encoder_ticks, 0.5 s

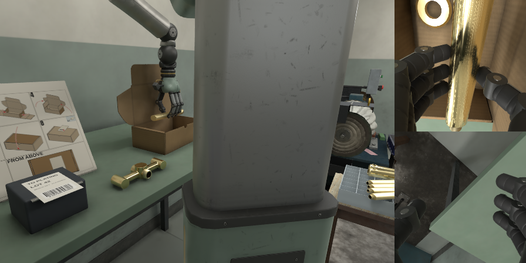R joints 90 44 -115 111 -67 -9 63, 454 -228 164, 0 0 -100, -2 100 0, 75, tips 0 -47 145, 23 45 147, 0 45 146, -23 45 146. L joints 85 15 -114 74 -64 3 19, 570 100 123, -1 0 -100, 65 76 -1, 25, tips 0 25 144, 23 -17 146, 0 -18 146, -23 -19 146. Torso joints 889. Base. Camera -444 156 336, 95 -17 -28, -17 -99 2
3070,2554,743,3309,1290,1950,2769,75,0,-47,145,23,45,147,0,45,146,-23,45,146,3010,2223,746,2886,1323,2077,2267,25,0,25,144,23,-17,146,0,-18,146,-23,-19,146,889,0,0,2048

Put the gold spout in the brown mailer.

3070,2554,743,3309,1290,1949,2769,74,0,-46,145,23,45,147,0,45,146,-23,45,146,2905,2167,709,2729,1401,2075,2194,11,0,1,134,23,-3,141,0,-4,142,-23,-5,141,889,0,0,2048
